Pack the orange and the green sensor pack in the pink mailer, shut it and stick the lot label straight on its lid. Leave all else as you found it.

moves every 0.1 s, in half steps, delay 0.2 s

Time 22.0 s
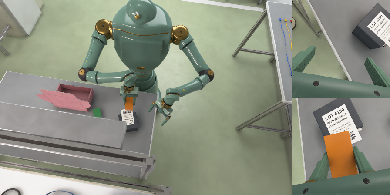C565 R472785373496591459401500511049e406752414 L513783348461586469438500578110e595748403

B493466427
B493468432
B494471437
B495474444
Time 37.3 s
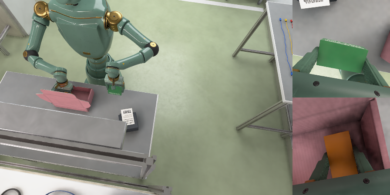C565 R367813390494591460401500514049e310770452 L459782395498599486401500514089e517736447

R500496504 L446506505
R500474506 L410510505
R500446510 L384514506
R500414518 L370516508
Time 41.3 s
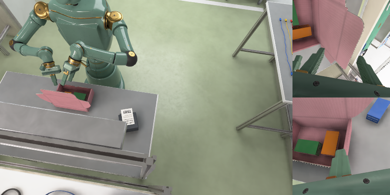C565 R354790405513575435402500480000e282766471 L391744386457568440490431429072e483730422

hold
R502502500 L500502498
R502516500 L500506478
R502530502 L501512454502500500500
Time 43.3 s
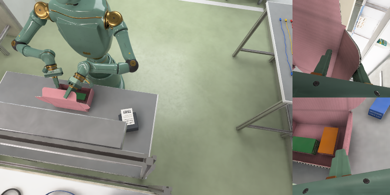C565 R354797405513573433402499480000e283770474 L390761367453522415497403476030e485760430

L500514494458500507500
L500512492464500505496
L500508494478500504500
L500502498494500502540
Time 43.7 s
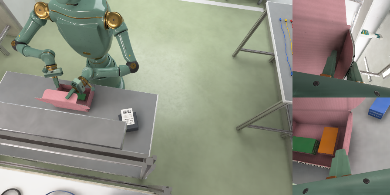C565 R354797405513574434402499480000e283770474 L390764366453494412501400506018e485770436

L502482506522500498540
L504464514546500495540e510444470
L511466534542500493534e518446476
L525484554522500494500
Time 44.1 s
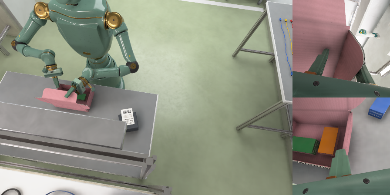C565 R354797405513574434402499480000e283770474 L390761368453505412500400494063e486767434

R500492502 L527496558510504490500
R498464500502500500540 L519494550510508478500
R486436480496498498540 L511490550515516460500
R471426454490494496540 L515490562519522440500
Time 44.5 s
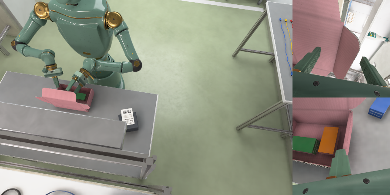C565 R354795405514574434402500480012e283768472 L395759378452520415491402482088e492761434

R457432429484490494540 L525504560519530424500
R449442415478486492540 L539522545515540412507
R451456419480488492515 L550542515507546408500
R461466435484492494500 L558558491499552408500
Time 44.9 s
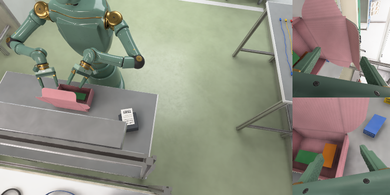C565 R347781392521567428404501473092e278761473 L400760390454554429441422478094e496744430

R477478462488494496500 L563562467485558414500
R490490484 L561556449471564426500
L551546439461566443500
L539532437457562465500
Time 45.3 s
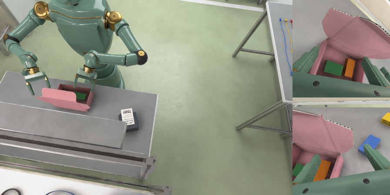C565 R341776382526560424405502468095e276759474 L412771384467572439406470516095e501738432

L527518446460550483500
L517508462470536494500
L508502478480522498500
hold
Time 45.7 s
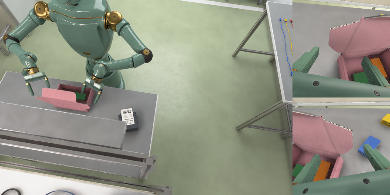C565 R341776382526560424405502469095e276759474 L418776373456562435416496554095e508741439

hold
hold
R504502484502498498500 L488500488502498500500
R509502468504498498500 L478500474506498500500
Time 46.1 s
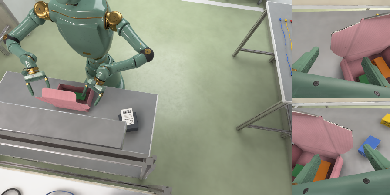C565 R341776382526560424405502469095e276759474 L418777372453560435418498557095e509742440

R513502454506496498500 L473500464506498500500
R513502452506496498500e531502462 L473500462506498498500
R511502458506498500500 L475500466506498498500
R509502466504498500500 L478498474504498500500
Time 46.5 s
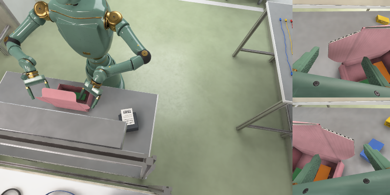C565 R343777374529562427406505466095e281759468 L413777365454562437417496556095e502742434

R510500480 L482500488502498500500
R512498494500502500480 L486498498500496500480
R510498508502518502500 L494498508500484498500
R506498514502536504500 L498498514500472496500
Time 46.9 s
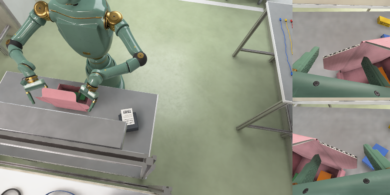C565 R346778369529564429406505466090e284759463 L409777362456564437416495554083e498741431

R504498516500548506500 L500498514500462496500
R506498518500550506500 L496496516498460496500
R516496522500542504500 L488496524498466498500
R526496526502528502500 L481496532500476498500
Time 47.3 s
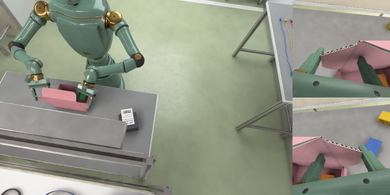C565 R346777372505565424400502495075e290761459 L410777364474565429405498533075e492742428

R534496527510512500500 L475498538510490496500
R534500525520502498490 L477500536520498494490
R524506520530500496500e526492476 L484506528528500494500
R518508520536502497475 L492508524534498493476
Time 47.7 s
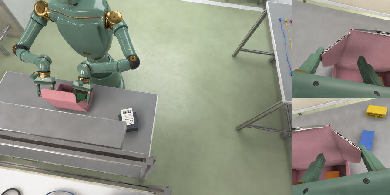C565 R351776377494570429400500508066e296761455 L406776371484570430402499522066e486741424

R510506516534518497500 L498506518534482493500
R506504510526532498460 L498504512526466492460
R504502506516526500460 L498500508516472494460
R502500504508512500488 L498500504506488498488
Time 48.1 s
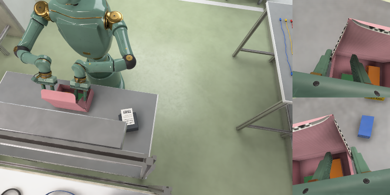C565 R353778381489584446402500520012e303757448 L405777374495584445400500510012e478736421

hold
R502502504500500498500 L500500504
R504504510492500500500 L500502510492502502500
R504508518482500502500 L502506518482502504500
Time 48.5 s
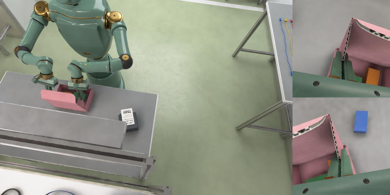C565 R353778381485585449403498525002e304756447 L405777374499585447400501504002e476735420

R506514526470500504500 L504512526468500505500
R505520534458500505500 L503518534458500507500
R505528540448500507500 L505528538448500509500
R505536542442500507500 L505534540442502509500
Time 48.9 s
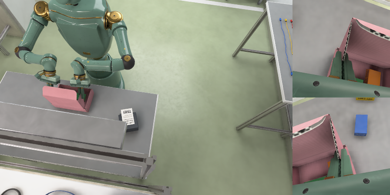C565 R354780385482571432403501526002e301762452 L406780379496571429400499504002e480739422

R505542538438500509500 L505540538438502509500e502574520
R505544534440500509500 L503542532440500511500
R504544526446500507500 L502540524444500509500
R504542522452500507500 L502538522450500509500
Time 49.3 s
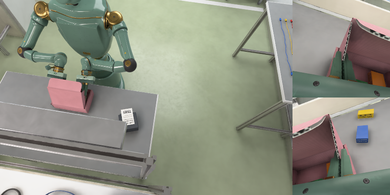C565 R355787393479533408403505524002e296772462 L407787386492533406400494506002e481754426

R502536516460500505500 L502532516460500507500
R502530514472500504500 L500524512470500506500
R502518508486500502500 L500512506484502502500
R502510506496500500500 L498504504
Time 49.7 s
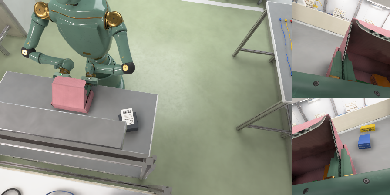C565 R356794395479502402403508521002e298778466 L408794389492502400401492508002e478766431

hold
hold
R502506504502500500532
hold
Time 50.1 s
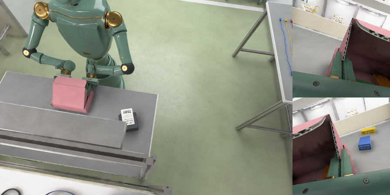C565 R356794396478499402403508522002e299779467 L408795390492499400401492508002e478767431

hold
hold
R500498506
R502496530
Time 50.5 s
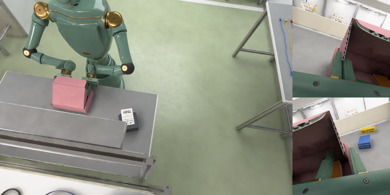C565 R356795396478500402403508522034e299779467 L407794390491500400401492509002e478767431

R503496556e492512522
R505496570
R501494568 L500500502500500502500
R475490548496502506500
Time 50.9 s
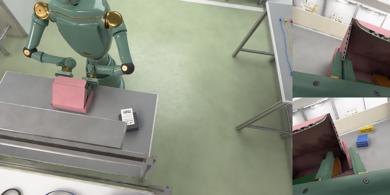C565 R357794406479500402403508521034e298782471 L407794390491500400401492509002e478766431

R442482523492506510500
R400472504492514508500
R374466490498520496500e423450533
R381470460519524464500e436446521
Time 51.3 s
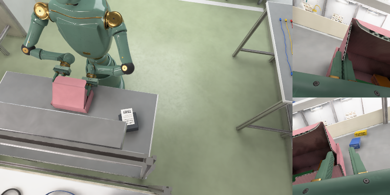C565 R345791412474496403403505525034e289780477 L407794390492500400401492508002e478767431

R407474431539526433500e460452501
R439472425551526413500e480460484
R471464440553524407540e492464470
R514446470551520407540e513476456
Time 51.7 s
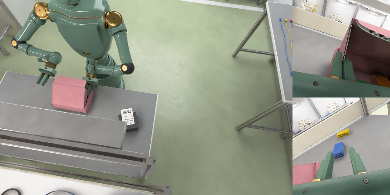C565 R325786400463530412417532546034e279769479 L407794390491500400401492508002e478767431

R554432501549514409540
R586428521549514411511
R606426530551516415500
R624440524561524423500
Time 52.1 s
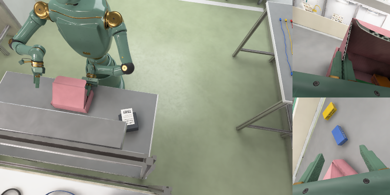C565 R333773398489576435455554571081e283763468 L407795390491500400401492508002e478767431

R634468510575534433500
R632494498581540447500
R620506492579538459500
R594508491562532471500
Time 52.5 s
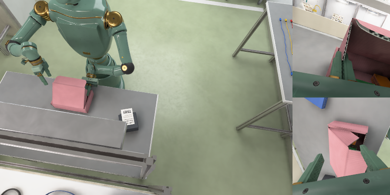C565 R359765400521595477496525597081e295748450 L407794390491500400401492508002e478767431

R568508493544522479500
R538506497524512488500
R514504498510506496500
hold
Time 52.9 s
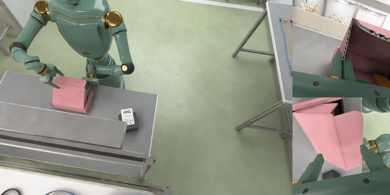C565 R374766399535594505514490598081e306743443 L407795390491500400401492509002e478767431

hold
hold
R502504500
R512524500504500498500e512524500
R520544500508500498500e522536498
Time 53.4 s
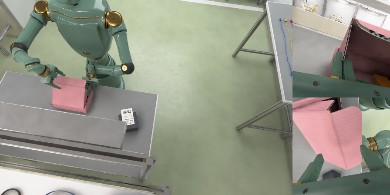C565 R374767399535593505515489598081e307743443 L407795390491500400401492508002e478767431

R524552500508502498500
R522548500506502500500 L500500502500500500532
R514530502504500500500
hold
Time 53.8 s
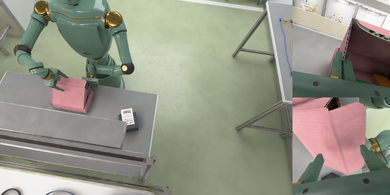C565 R378775399536593510516484597081e311750442 L407795390491500400401492508004e478767431

hold
L502498504
L508496528
L513496556e514520518
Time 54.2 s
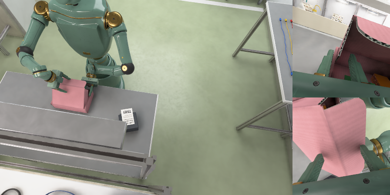C565 R379778399536593511515483597081e312751442 L407795390491500400401492508034e478767431

L517496570e516526524
L519494566498500500500
L537488545490500500500
L562480521480498502500
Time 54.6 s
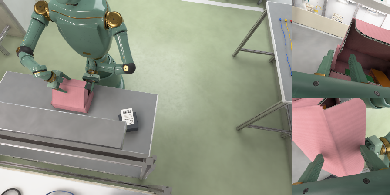C565 R379778399536593511515483597081e312751443 L410794401491501400401492509034e481772436

L596466508468496501500
L618458500466494501500
L603456458490490500500
L570462405522484498466
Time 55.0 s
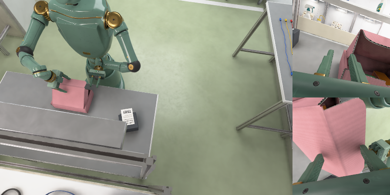C565 R379778399536593511515482597081e312751443 L425789405493485401401493509034e496768441

L530470364550480499500
L502482354568478501500
L480488358580482501500e469408445
R500500500 L458494371586490503500e449406441
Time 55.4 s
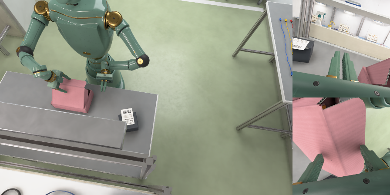C565 R379778399536593511515483597081e312751443 L438782385504504400400493496000e502751436

L411506409590508511500
L367522452590528519500
L340532485586540527500
L334532501582544531500
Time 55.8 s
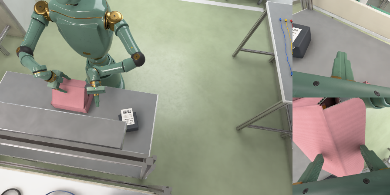C565 R379778399536593511515483597081e312751442 L426783361505560420401494490000e489735425

L342526509574542529500
L356522512566538527500
L384528516552530523500
L412540521534522519500
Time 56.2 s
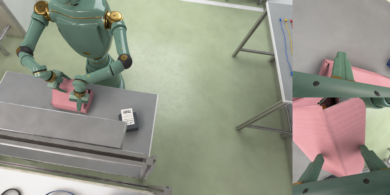C565 R379778399536593511515483597081e312751442 L394790361473590466404475509000e465736418

L442548521518512510500
L462550519
L480540520
L494528524
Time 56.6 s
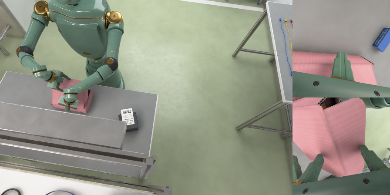C565 R379778399536593511515483597081e312751442 L378798364461592490408463515000e451743419

L500514518
hold
hold
R500504498490500502500
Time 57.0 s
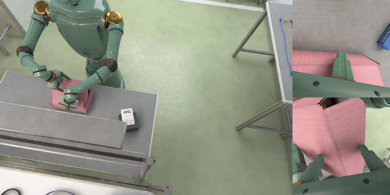C565 R379778399536593511515483597081e312751442 L376804367461592490408462515000e452745419

R500510496478500504495
R500516498462500505500
R500522500448500507496
R500528502440500509500
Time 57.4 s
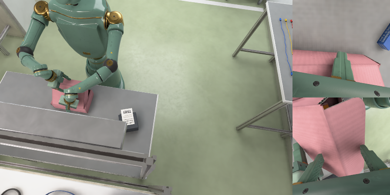C565 R379779398535594501516493599076e310755444 L376804367461592490408462515000e452745419

R500530502438502511492e485572546
R500524500444502509500
R500520496452500507492
R500522498462500507500
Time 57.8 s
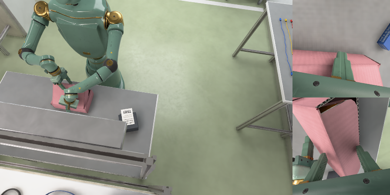C565 R379785398529588463515534593064e306768453 L376804367461592490408462515000e452745419

R500528506470500506493 L498498502
R502530510
R502530512498500500494
R502526510518500498500
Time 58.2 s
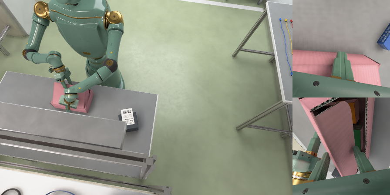C565 R380789399526577442513557581051e305776460 L376804367461592490408463515000e452745419

R502524512536500495500 L502496500
R502522510550500493500 L510476492
R502522510558500491509 L524454484
R504520512558500491500 L552444481
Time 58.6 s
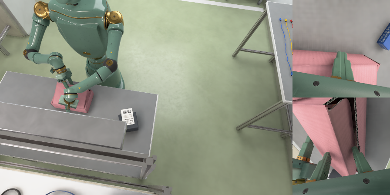C565 R380794401528585454514544589047e305774457 L376803367461592490408463515000e453744419

R504520514552500491500 L576448481
R504520512546500493500 L600458488e584476501
R502516506540500495500 L610470494e592482507
R500510502524500496500 L594480497e576490511
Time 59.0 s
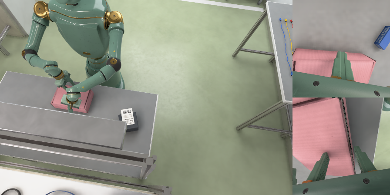C565 R380798403533594489516506599056e308768452 L388792363461591490409462515000e465739419

R500512502 L566488497e550494511
R500514502504500500500 L534496499
hold
hold
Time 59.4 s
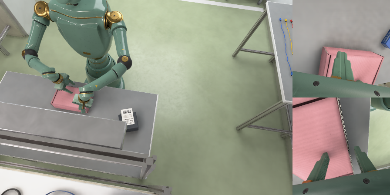C565 R380799404536593501516493598055e309767451 L405788363461591490409462515000e477738421

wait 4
L500500498
hold
hold
hold
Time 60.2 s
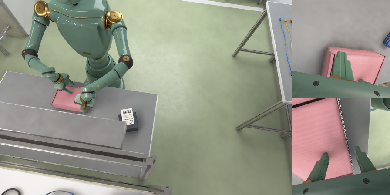C565 R380799404535594501516493598055e309767451 L406789363461591490409462515000e477738421

R498486502 L528494480484482504540
R494460502e496478488 L557492463470462508540
R494442502 L577496465460446515540
R490446498498500502460 L574504479458440525516
R466468475490500510460 L562502497463442535500
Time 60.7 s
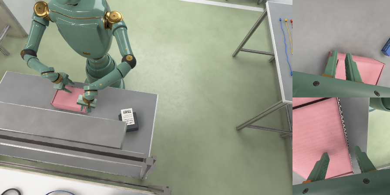C565 R380794404535594502516491598055e308763449 L413788358461588471408461504043e489739425

R441486447476500522460 L548500511469446542500
R435482413451490537484 L548496519475446544500
R444466393431476553500 L558494523481444544500
R458458395427460565500 L576490527483440542500
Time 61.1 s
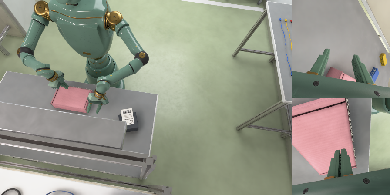C565 R371788396525596491516505599000e306757447 L425789358462567436424438480050e506746438

R469464416433448573500 L590488531485438540500
R479472438445436577500 L603486540483434540500
R489480458457428577500 L617486548483432538500
R496484476473420574500 L627484558481432536500
